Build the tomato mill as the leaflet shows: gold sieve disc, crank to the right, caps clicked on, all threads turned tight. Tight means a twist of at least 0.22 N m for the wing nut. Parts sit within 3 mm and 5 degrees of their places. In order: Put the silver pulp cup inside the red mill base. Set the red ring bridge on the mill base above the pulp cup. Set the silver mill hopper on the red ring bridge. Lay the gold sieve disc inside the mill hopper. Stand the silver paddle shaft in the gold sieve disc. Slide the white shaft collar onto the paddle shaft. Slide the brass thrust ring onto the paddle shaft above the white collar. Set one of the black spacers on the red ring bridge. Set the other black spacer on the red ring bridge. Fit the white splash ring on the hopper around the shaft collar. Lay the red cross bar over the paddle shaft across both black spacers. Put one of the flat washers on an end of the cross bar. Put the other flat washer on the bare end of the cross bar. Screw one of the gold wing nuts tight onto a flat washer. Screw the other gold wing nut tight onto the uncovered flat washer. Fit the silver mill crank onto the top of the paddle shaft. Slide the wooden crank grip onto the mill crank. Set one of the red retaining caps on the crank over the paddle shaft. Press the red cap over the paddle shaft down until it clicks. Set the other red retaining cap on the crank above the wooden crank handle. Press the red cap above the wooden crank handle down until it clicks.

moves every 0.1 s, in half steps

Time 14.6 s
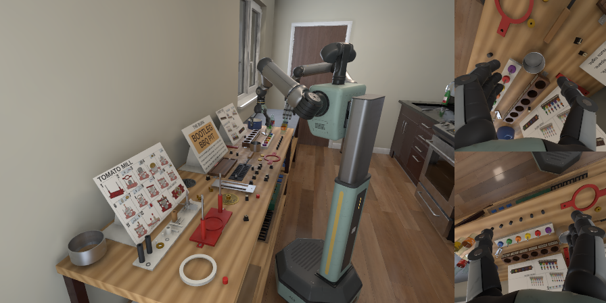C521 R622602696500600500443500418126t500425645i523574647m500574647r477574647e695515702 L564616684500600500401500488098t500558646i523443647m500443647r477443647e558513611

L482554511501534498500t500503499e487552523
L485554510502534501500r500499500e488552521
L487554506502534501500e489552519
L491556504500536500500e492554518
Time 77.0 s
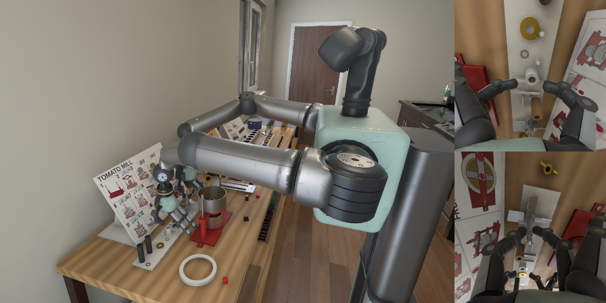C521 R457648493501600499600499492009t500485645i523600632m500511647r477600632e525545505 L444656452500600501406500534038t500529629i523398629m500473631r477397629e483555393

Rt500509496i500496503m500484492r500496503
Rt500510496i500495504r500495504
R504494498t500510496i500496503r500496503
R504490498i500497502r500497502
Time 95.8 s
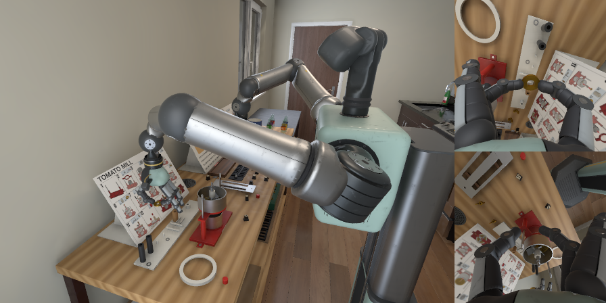C521 R516604494500600499565499424030t500475645i523601631m500522646r477601631e577513532 L441620435499600501401499516021t500521629i523414642m500482630r477422645e479528371

L550424529500508500500e527444520
L563442539500508500500e529454526
L575464546500508500500e523472532
L582488550499508497500
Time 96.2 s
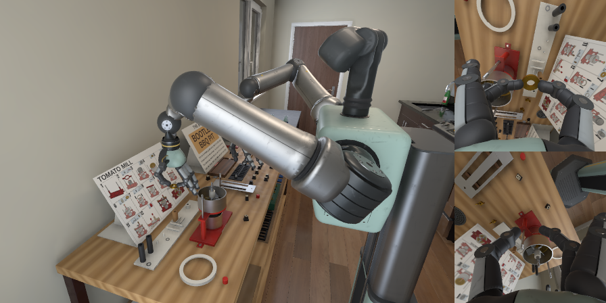C521 R516604494500600499565499424030t500475645i523601631m500522646r477601631e577514532 L457607445499600501403499523021t500521629i523414642m500482630r477422645e484518375

L585502554501508498500
L583510553500508500500
L584512551500510500500
L582514550501510498500
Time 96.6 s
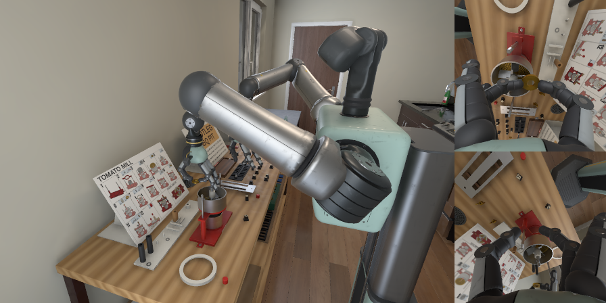C521 R516604494500600499565499424030t500475645i523601631m500522646r477601631e577513532 L475609457500600501405500530021t500521629i523414642m500482630r477422645e488518383

L577514547501508498500
L561512535500506500500
L542514524
L524512511
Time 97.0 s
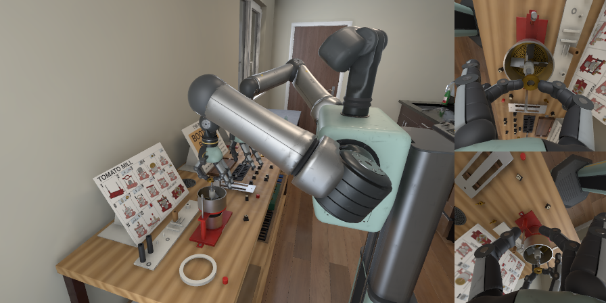C521 R516604494500600499565499424030t500475645i523601631m500522646r477601631e577513532 L487612464500600500406500533021t500521629i523414642m500482630r477422645e491521391

hold
hold
hold
hold
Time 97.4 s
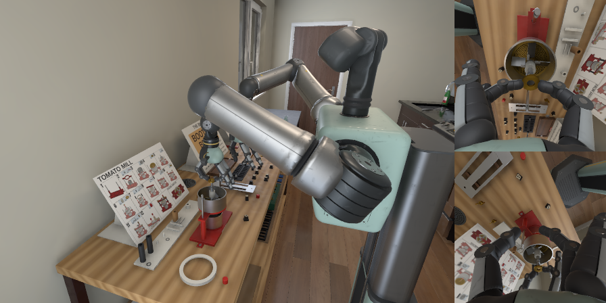C521 R516604493500600499565499424030t500475645i523601631m500522646r477601631e577513532 L488613465500600501406500533021t500521629i523414642m500482630r477422645e491521392

L502500497503502502500
L501504494
L502514492502502504500
L501524494
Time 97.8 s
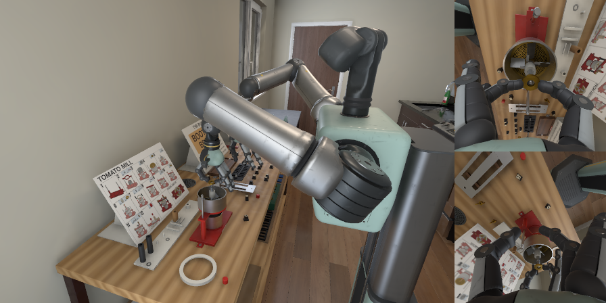C521 R516604494500600499565499424030t500475645i523601631m500522646r477601631e577513532 L488615464498600503406497535021t500521629i523414642m500482630r477422645e490522390

L502526497500500500500
L501522498
L501518498
L502512497
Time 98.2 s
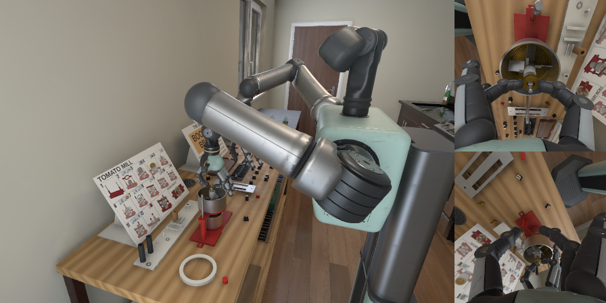C521 R516604494500600499565499424030t500475645i523601631m500522646r477601631e577513532 L487620465499600502406498534021t500521629i523414642m500482629r477422645e489525391

Lt500495498
Lt500494497m500507498
L500504496t500493496m500508497
Lt500492496m500509497
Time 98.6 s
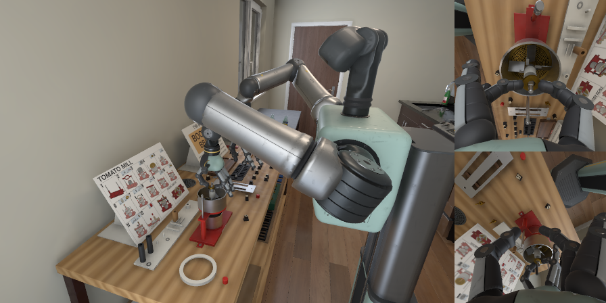C521 R516604494500600499565499424030t500475645i523601631m500522646r477601631e577513532 L488620465499600503406498534021t500522630i523414642m500482629r477422645e489525391

Lt500491495m500511496
L502496497m500512496
L502490497
L502490497t500492496m500510496
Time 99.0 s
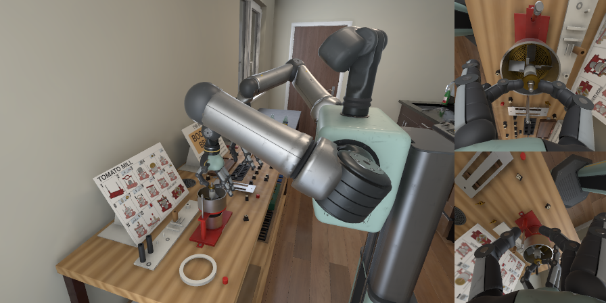C521 R516604494500600499565499424030t500475645i523601631m500522646r477601631e577513532 L488619465499600502406498534021t500521629i523414642m500482630r477422645e489525391

Lt500495497i500501500m500506497r500501500
L502496497m500505498
Li500501501
Lt500496498i500503502r500499500
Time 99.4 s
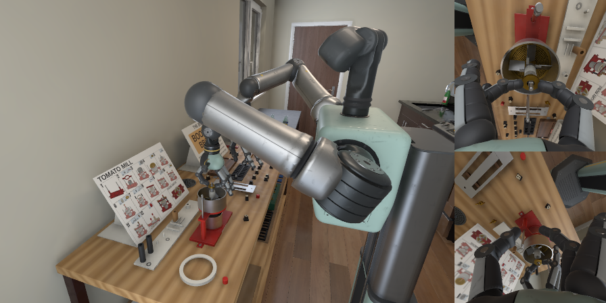C521 R516604494500600499565499424030t500475645i523601631m500522646r477601631e577513532 L488619464499600502406498534021t500521629i523414642m500482631r477423645e489525391

L502500497501500503500i500502501m500506497
L502502497502500504500i500498499
L502502497i500498499
L502504497
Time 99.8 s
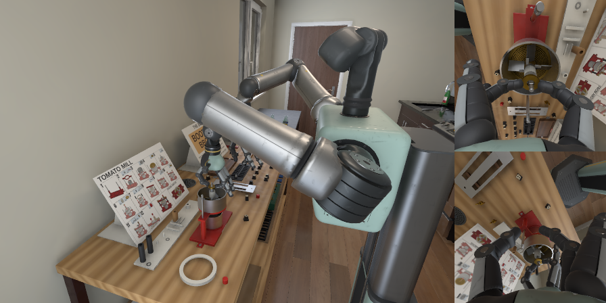C521 R516604494500600499565499424030t500475645i523601631m500522646r477601631e577513532 L488619464497600503406496534021t500521629i523414642m500482631r477422645e489525391

L502506497i500498499r500500499
L501506498
hold
Li500498499r500499500
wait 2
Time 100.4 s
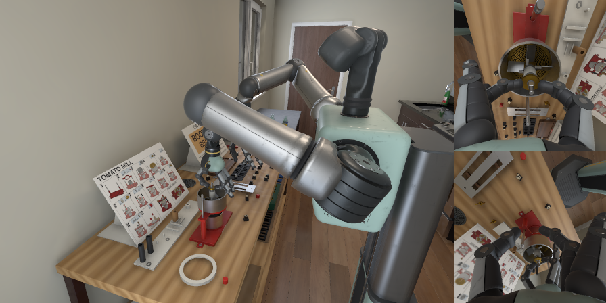C521 R516604494500600499565499424030t500475645i523601631m500522646r477601631e577513532 L488621465497600503406496534021t500521629i523412641m500482631r477421645e488525391

L500510496498500499500
L500522496497500498500e504510514
L501518498
hold
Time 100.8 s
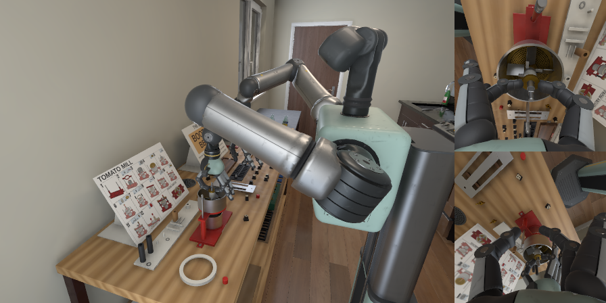C521 R516604494500600499565499424030t500475645i523601631m500522646r477601631e577513532 L487624465498600502406498534021t500521629i523412641m500482630r477421645e489526393

Lm500507497
Lt500495498m500508496
Lt500494497m500509495r500501500
Lt500493497m500511495
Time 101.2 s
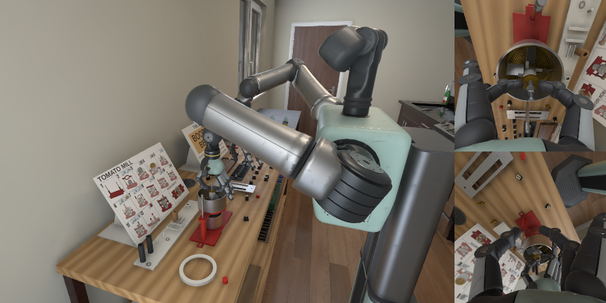C521 R516604494500600499565499424030t500475645i523601631m500522646r477601631e577513532 L487624465498600502406498534021t500521629i523412641m500482630r477422645e489527393

Lm500512494
Rt500499501m500503501 Lt500492496
Rt500487504m500514504
Rt500473505m500531504
Rt500460501m500543500
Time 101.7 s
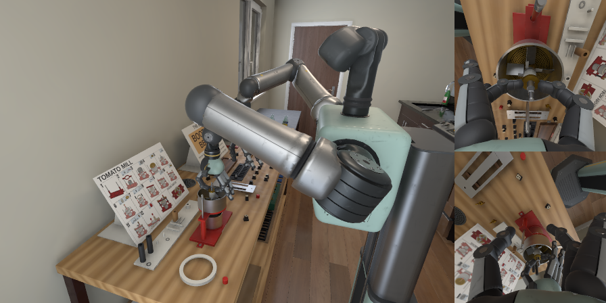C521 R516604494500600499565499424067t500459649i523601631m500543651r477601631e577513532 L487624465498600502406497534021t500521629i523412641m500482630r477423645e489527393

Rt500462497m500538496
Rt500474496
hold
Rt500492498m500503499
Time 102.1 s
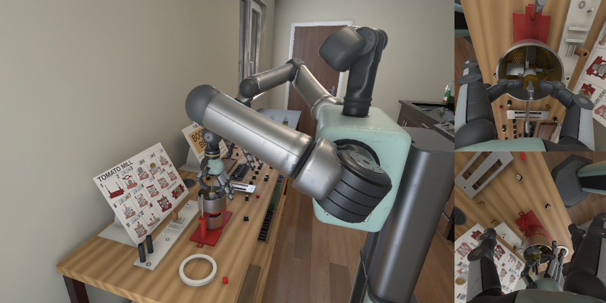C521 R516604494500600499565499424126t500428646i523601631m500574647r477601631e577513532 L487624465498600502406497534021t500521629i523412641m500482630r477423645e489527393

Rt500495498
Rt500500499i500502498m500497500r500502498 Lt500496498m500507497
Rt500505499m500493500 L502498497t500499500i500499500m500501500
Rt500509500m500491500 Lt500501500m500499500
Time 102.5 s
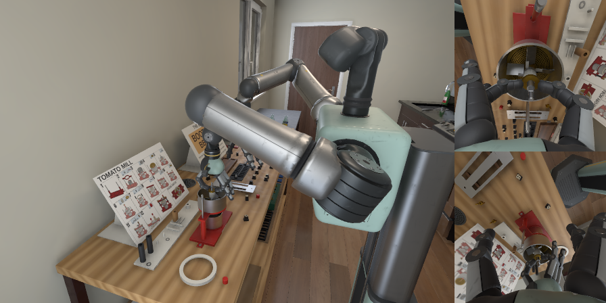C521 R516604494500600499565499424121t500430645i523600631m500568647r477600631e577513532 L488624465498600502406498534021t500521629i523412641m500482630r477422645e489526393

Rt500510500m500490500
Rt500509500m500490500 Lt500502500i500500501m500498500
Rt500508499m500489499 Lt500503500i500496498m500497500r500493497
Rt500506499m500489499 L502488497t500506500i500491494m500493500r500484491
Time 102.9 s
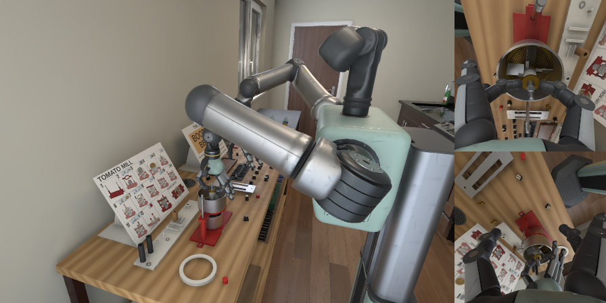C521 R516604494500600499565499424097t500440645i523600631m500555646r477600631e577513532 L488624465498600502406498534026t500523629i523410639m500479630r477419643e489526393

Rt500506499m500489500 L502470497t500508501i500490493m500491501r500484491
R495498493t500506500m500489499 L500454484i500491493m500493500r500485490
R482500480499502502500t500508500m500489494 L497442461501500498500t500505500i500495496m500496500r500489492
R468502468t500509500m500489489 L493446436i500495496m500498500r500492494
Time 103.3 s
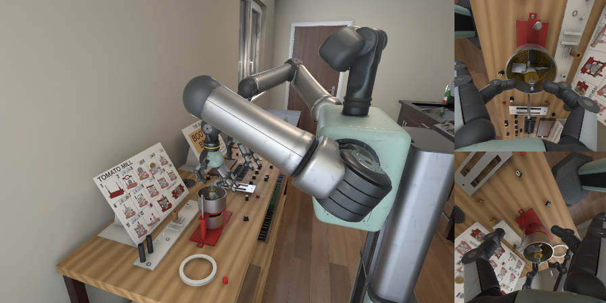C521 R513605491500600498565499424076t500447645i523600631m500540643r477600631e575513531 L487613460498600502406498534040t500530629i523400632m500472630r477401632e488521387

R458502462498500503500t500509499m500489486 L491466416
R453502457497500505500t500509496m500490490 L491482404
R450504455497500505500t500509493m500490495 L490486402498500499500i500498498r500499499e488474417
R448504454497500505500t500509490m500497498 L493486404e500464417
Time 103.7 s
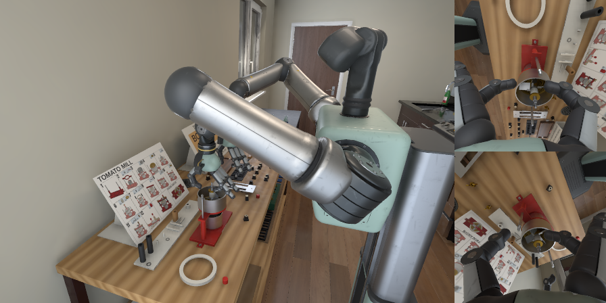C521 R502606482497600496565499424052t500458641i523600631m500528631r477600631e565512527 L484609439498600502406498535042t500531629i523399631m500471631r477399630e484516369

R448504454497500505500t500509487m500497499 L493486404i500498498e499472414
R448504454496500507500t500509490m500498500 L492486403499500497500i500497497e497486410
R446504453496500507500t500509494 L492488403i500497497
R445504452495500504500t500504500m500499500 L490488402t500499500
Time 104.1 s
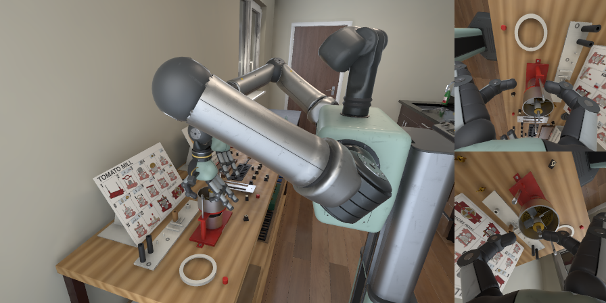C521 R490607472493600493565499424038t500470628i523600631m500526631r477600631e554513521 L482606418499600502406499535042t500531629i523399631m500471631r477399630e484511348

R445504452495500504500t500497504i500501499m500495498r500501499 L492486403
R447504451496500507500t500496500i500503498m500499500r500503498e455504462 L491488407498500499500
R448504454496500507500t500500499e457502459 L494488415
R448504454497500505500t500502498 L495488428
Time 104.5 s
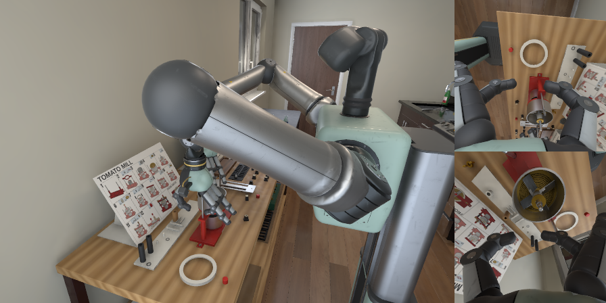C521 R477609462490599491565499424038t500468630i523602630m500524630r477602630e544514512 L479604398499600502406499535042t500531629i523400631m500471631r477399630e486512328

R448504454497500505500t500503499 L497492445
R445504455496500507500t500504499 L498496467
R446504457494500506500t500504500 L501498487498500499500
R448504458495500504500
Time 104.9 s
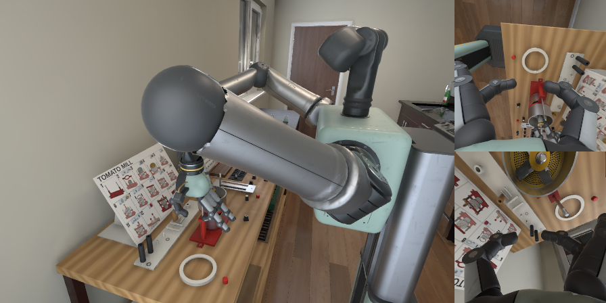C521 R465610451487598488565499424035t500472629i523603629m500524631r477603629e535516504 L478603392500600501406499535042t500531629i523400631m500471631r477399630e488513320

R449504457497500505500
R448504454496500507500
R446504453496500507500
R448508454497500505500
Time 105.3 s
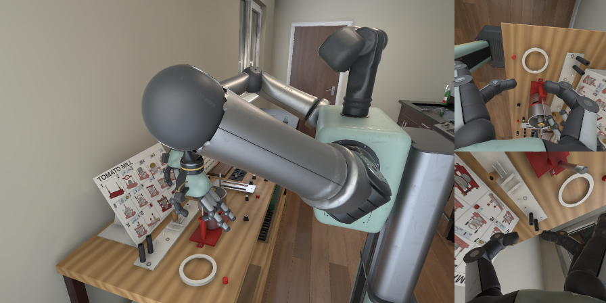C521 R452611441483597485565499424034t500473629i523603629m500524631r477603629e527520494 L478603392500600501406499535042t500531629i523400631m500471631r477399630e488513320

R449512457497500505500
R451520458496500507500
R453528461496500507500e472530452
R457534463496502507500
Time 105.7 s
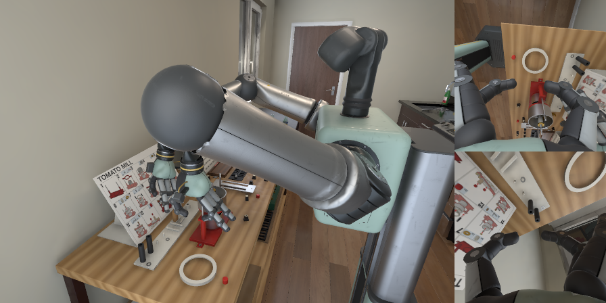C521 R441617431480596483565500424034t500473629i523603629m500524631r477603629e521526483 L478603392500600501406499535042t500531629i523400631m500471631r477399630e488513320

R460538465496500507500
R466550471495500504500
R474558478495500504500
R481562485496500507500
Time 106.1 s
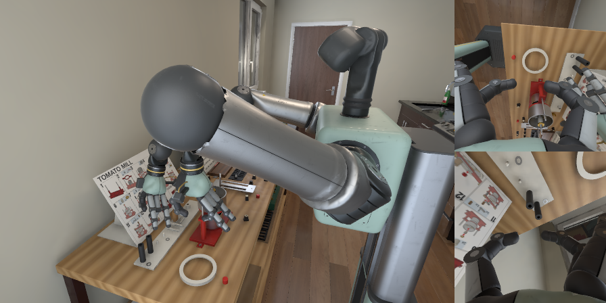C521 R433629425477595479565499424034t500473629i523603629m500524631r477603629e516536475 L478603392500600501406499535042t500531629i523400631m500471631r477399630e488513320

R489562491
R494558494498500503500
R499552495
R500542500
